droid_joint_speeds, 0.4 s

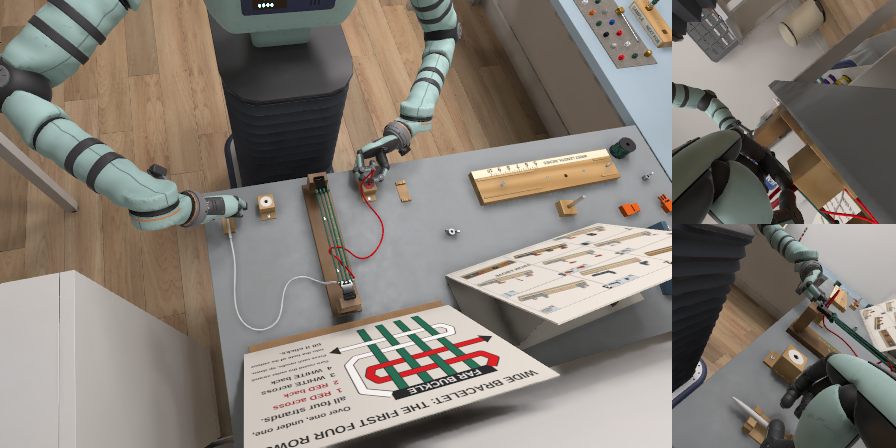R joints 51 64 -51 101 129 -77 -30, 426 -198 827, -17 0 -98, 1 100 0, 6, tips 14 26 91, 15 53 92, 5 37 62. L joints 0 38 -23 121 101 -25 -141, 421 113 844, 94 -32 -14, 32 95 -4, 0, tips 13 -32 90, 16 -43 92, 5 -38 53. Torso joints 215. Base. Camera 790 -153 1596, -35 21 -91, 25 96 12

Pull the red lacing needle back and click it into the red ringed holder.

[-0.06, -0.06, -0.01, -0.05, -0.07, 0.04, -0.06, 0.92, 0.000, 0.000, 0.000, 0.000, 0.000, 0.000, 0.000, 0.000, 0.000, 0.00, 0.00, 0.00, 0.00, 0.00, 0.00, 0.00, 1.00, -0.008, 0.029, 0.014, -0.005, -0.032, 0.023, 0.000, 0.000, 0.000, 0.000, 0.000, 0.000, 0.000]
